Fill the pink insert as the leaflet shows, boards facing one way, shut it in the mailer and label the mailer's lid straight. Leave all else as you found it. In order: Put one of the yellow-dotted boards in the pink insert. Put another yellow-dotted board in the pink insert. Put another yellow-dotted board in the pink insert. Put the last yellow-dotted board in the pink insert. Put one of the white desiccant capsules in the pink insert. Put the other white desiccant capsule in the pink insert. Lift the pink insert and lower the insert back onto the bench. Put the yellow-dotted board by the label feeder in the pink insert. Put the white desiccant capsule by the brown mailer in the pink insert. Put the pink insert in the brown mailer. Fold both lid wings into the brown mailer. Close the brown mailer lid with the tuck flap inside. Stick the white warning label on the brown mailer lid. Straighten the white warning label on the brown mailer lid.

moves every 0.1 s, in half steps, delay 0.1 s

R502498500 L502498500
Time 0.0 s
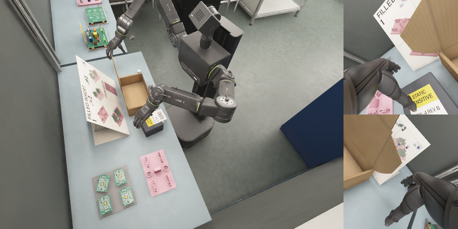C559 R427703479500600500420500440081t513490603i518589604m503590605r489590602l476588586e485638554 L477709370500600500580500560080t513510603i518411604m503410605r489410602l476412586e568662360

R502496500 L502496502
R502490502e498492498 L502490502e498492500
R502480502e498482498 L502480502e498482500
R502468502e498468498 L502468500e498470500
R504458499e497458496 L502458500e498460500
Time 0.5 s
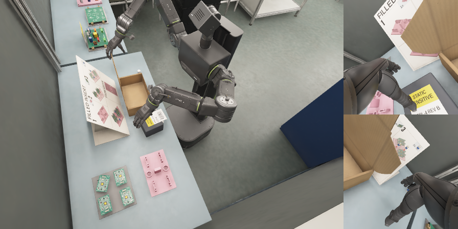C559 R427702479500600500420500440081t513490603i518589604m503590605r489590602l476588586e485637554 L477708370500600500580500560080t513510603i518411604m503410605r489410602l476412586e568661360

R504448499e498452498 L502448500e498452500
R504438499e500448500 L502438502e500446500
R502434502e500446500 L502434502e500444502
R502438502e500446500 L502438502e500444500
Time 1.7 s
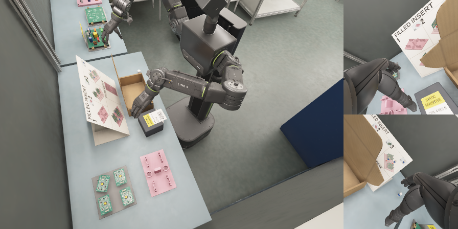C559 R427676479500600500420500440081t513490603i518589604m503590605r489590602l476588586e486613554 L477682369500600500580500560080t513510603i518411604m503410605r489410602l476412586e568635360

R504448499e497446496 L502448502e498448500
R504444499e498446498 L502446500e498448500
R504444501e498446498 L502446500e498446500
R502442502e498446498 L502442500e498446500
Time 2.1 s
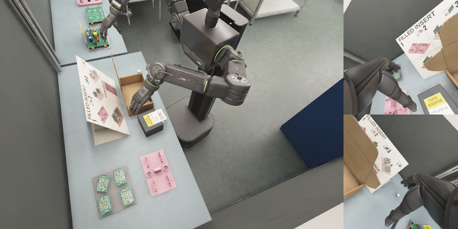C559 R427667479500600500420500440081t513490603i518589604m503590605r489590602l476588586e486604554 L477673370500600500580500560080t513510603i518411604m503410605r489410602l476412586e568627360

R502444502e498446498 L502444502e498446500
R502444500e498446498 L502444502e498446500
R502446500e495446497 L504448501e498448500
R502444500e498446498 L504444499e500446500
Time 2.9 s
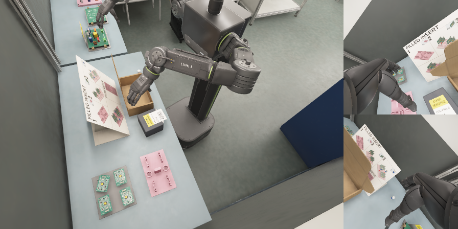C559 R427650479500600500420500440081t513490603i518589604m503590605r489590602l476588586e486586554 L477656370500600500580500560080t513510603i518411604m503410605r489410602l476412586e568609360

R502446500e497446496 L502448502e498448500
R502446500e497446496 L502446500e498448500
R502448502e498446498 L504448499e498448500
R504454501e495446497 L504454499e498450498
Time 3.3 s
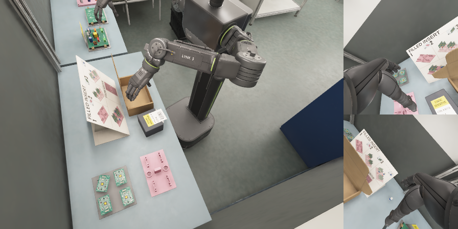C559 R427640479500600500420500440081t513490603i518589604m503590605r489590602l476588586e486575554 L477646370500600500580500560080t513510603i518411604m503410605r489410602l476412586e568598360

R504464501e495452495 L504464499e498458498
R504474499e495466495 L502476502e498472498
hold
L502494502
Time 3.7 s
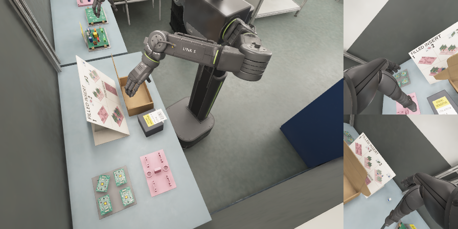C559 R427635479500600500420500440081t513490603i518589604m503590605r489590602l476588586e485570554 L477641369500600500580500560080t513510603i518411604m503410605r489410602l476412586e568593360

hold
hold
hold
L503502504500502500500
L499510508502506500500
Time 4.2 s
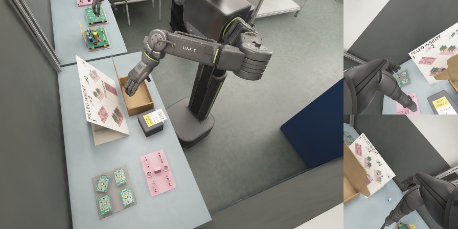C559 R427634479500600500420500440081t513490603i518589604m503590605r489590602l476588586e485569554 L477640370500600500580500560080t513510603i518411604m503410605r489410602l476412586e568593360

L495522517504510499500
L492536528506516499500e485532492
L488550538508522499500e480546489
L487564549510528498500e476558488
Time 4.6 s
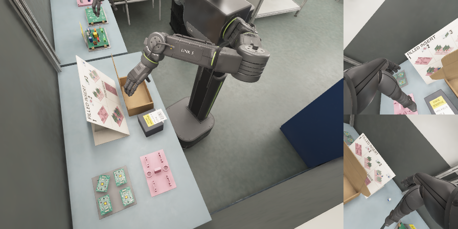C559 R427634479500600500420500440081t513490603i518589604m503590605r489590602l476588586e485569554 L475644373501600502583498555080t513510603i518411604m503410605r489410602l476412586e567594359

L485574559512534498500e477570485
L486584569514538500500e474582488
L488590579517542503500e474596490
L492596588519544505500e482606491
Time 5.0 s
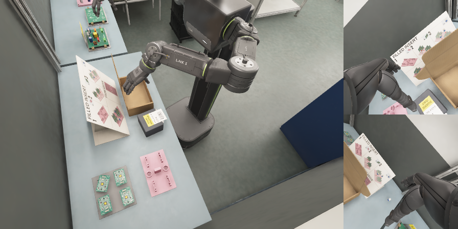C559 R427634479500600500420500440081t513490603i518589604m503590605r489590602l476588586e485569553 L472657382503600508592494538080t513510603i518411604m503410605r489410602l476412586e563605357

R502498502e498500498 L497600596524544508500e487620496
Re498500498 L502600603526544512500e494630501
L508596606529544518500e503640508
L515592609530542522500e515648516
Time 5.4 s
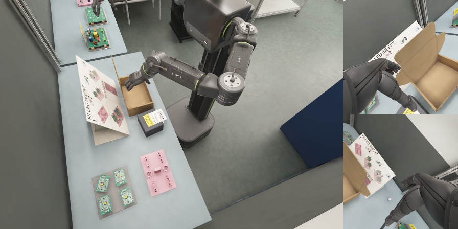C559 R427634479500600500420500440081t513490603i518589604m503590605r489590602l476588586e485569554 L471673398502598520599495513080t513510603i518411604m503410605r489410602l476412586e560623356

L521586608530538526500e526654526
L526580603531532530500e540654536
L531574594531526532500e554652546
L535568584530520536500e569648556
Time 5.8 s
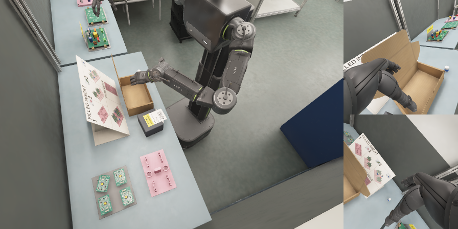C559 R427634479500600500420500440081t513490603i518589604m503590605r489590602l476588586e485569554 L474687416495593536599508492080t513510603i518411604m503410605r489410602l476412586e563647359

L541564570528512536500e583640566
L547560557524504537500e597630576
L551558543520494535500e609616586
L559560527513488534500e618600593
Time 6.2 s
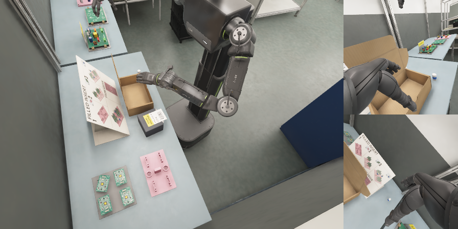C559 R427634479500600500420500440081t513490603i518589604m503590605r489590602l476588586e485569554 L479697428481584550595529488080t513510603i518411604m503410605r489410602l476412586e575670369

L565562514509482531500e625582598
L573564503502478528500e631564601
L580566494495474523500e631546603
L589566486489472518500e631526603
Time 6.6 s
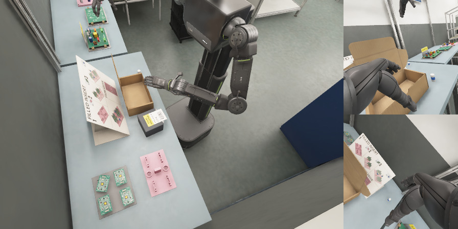C559 R427634479500600500420500440081t513490603i518589604m503590605r489590602l476588586e485569553 L489706430462577551589545498080t513510603i518411604m503410605r489410602l476412586e595684384

L596566481484470513500e629510599
L602564476479470507500e624494596
L607562475476472502500e617480591
L609558475473476498500e609468586
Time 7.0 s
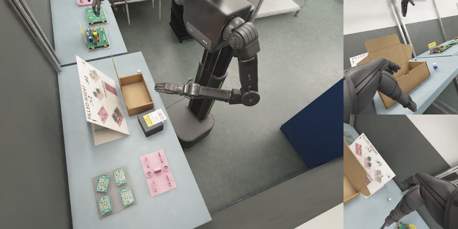C559 R427634479500600500420500440081t513490603i518589604m503590605r489590602l476588586e485569553 L503717427449577537585552508080t513510603i518411604m503410605r489410602l476412586e616687400

L612552477473478496500e599460580
L608546479473482494500e590454573
L604540482472484492500e579452565
L597532483474488490500
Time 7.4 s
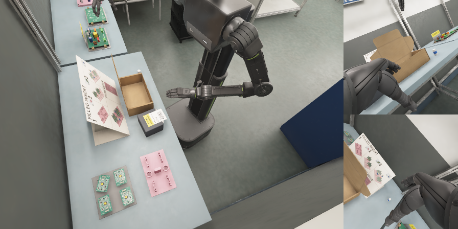C559 R427634479500600500420500440081t513490603i518589604m503590605r489590602l476588586e485569553 L521725422447582520585552511080t513510603i518411604m503410605r489410602l476412586e633681412

L587526486476490490500
L575518488478492491500
L563514490482494491500
L549510492485496492500
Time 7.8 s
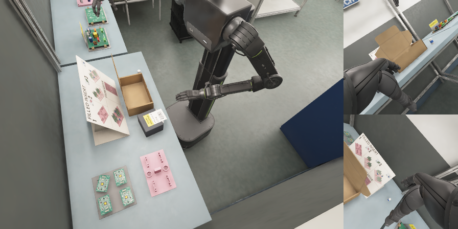C559 R427634479500600500420500440081t513490603i518589604m503590605r489590602l476588586e485569553 L535729420451587506587549509080t513510603i518411604m503410605r489410602l476412586e643673420

L534506495
L520504497
hold
hold
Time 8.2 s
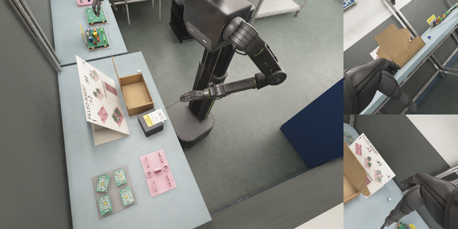C559 R427634479500600500420500440081t513490603i518589604m503590605r489590602l476588586e485569553 L540731419453588500588547507080t513510603i518411604m503410605r489410602l476412586e647669423

hold
hold
B502504501
B505511503
B509519506
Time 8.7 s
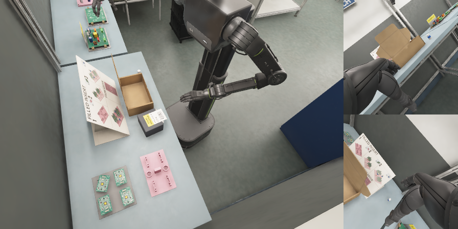C559 R427634478500600500420500440081t513490603i518589604m503590605r489590602l476588586e485569553 L541730418453588500588547507080t513510603i518411604m503410605r489410602l476412586e647669422

L503502493500500500500 B513527509
B517534511
B520541513
B522547515
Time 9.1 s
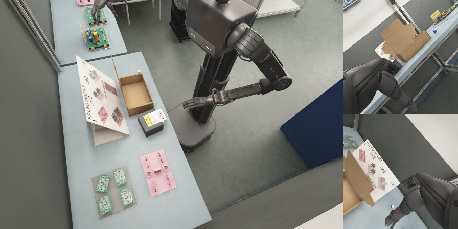C559 R430634461500600500422500438081t513490603i518589604m503590605r489590602l476588586e486569539 L545731404453588498588547510080t513510603i518411604m503410605r489410602l476412586e651669413

B524553516
B526558518
B528561519
B530564520
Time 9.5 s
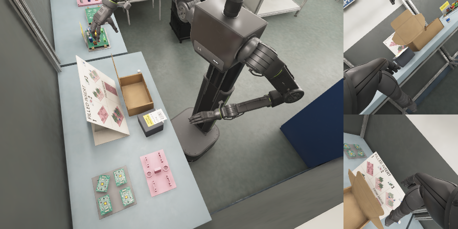C559 R436634430500600500425500434081t513490603i518589604m503590605r489590602l476588586e488569512 L554731379453588496587547514080t513510603i518411604m503410605r489410602l476412586e659669394

B531566520
B531567521
B531566521
R504498501 B530565520
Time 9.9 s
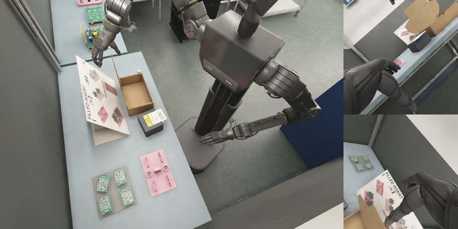C559 R446634392500600500429500430081t513490603i518589604m503590605r489590602l476588586e493569478 L567731348454588493586547519080t513510603i518411604m503410605r489410602l476412586e671669370

L502498502 B529563519
B528560519
B526555518
B523550516
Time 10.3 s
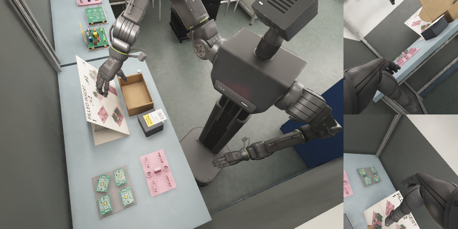C559 R458634357500600500433500426081t513490603i518589604m503590605r489590602l476588586e500569445 L581731320454588491585547524080t513510603i518411604m503410605r489410602l476412586e683669348

B521544514
B518538512
B515531509
B511523507
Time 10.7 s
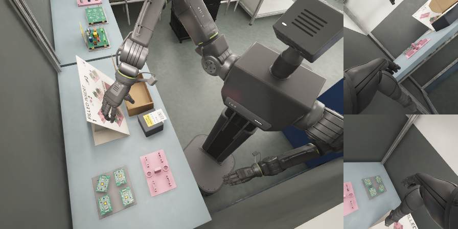C559 R467634334500600500436500423081t513490603i518589604m503590605r489590602l476588586e506569422 L591731301454588489584547527080t513510603i518411604m503410605r489410602l476412586e693669332

B507515505
B503507502
hold
hold
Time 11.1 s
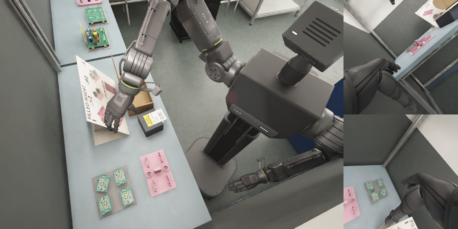C559 R470634327500600500437500422081t513490603i518589604m503590605r489590602l476588586e508569414 L595731296455588489584547528080t513510603i518411604m503410605r489410602l476412586e697669327

hold
hold
hold
hold
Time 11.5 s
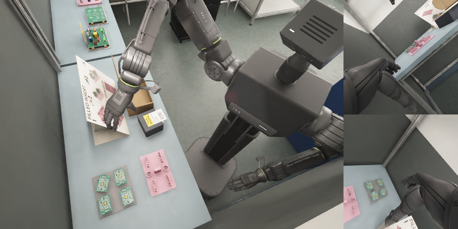C559 R470634328500600500437500422081t513490603i518589604m503590605r489590602l476588586e508569414 L594731297455588488584547528080t513510603i518411604m503410605r489410602l476412586e697669326

hold
hold
hold
R499504504
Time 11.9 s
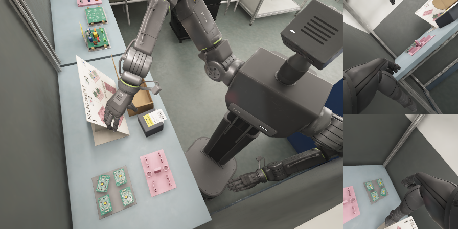C559 R470634327500600500437500422081t513490603i518589604m503590605r489590602l476588586e508569414 L594731296455588489584547528080t513510603i518411604m503410605r489410602l476412586e697669326

R488516516502504500500e490516512
R475540534504510497500e478538526
R460570557506516497500e464566542
R451606574507520495500e453596552
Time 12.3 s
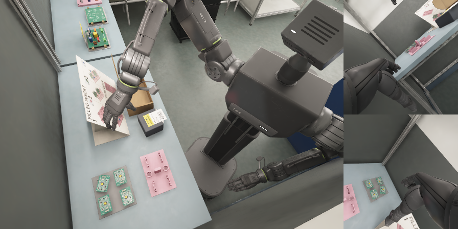C559 R467638331501600501435502424081t513490603i518589604m503590605r489590602l476588586e507571415 L594731296455588489584547528080t513510603i518411604m503410605r489410602l476412586e697669326

R452642582509524495500e446626557
R463672577509524495500e444654553
R485694557510524496500e446676543
R509704531510520498500e451694522
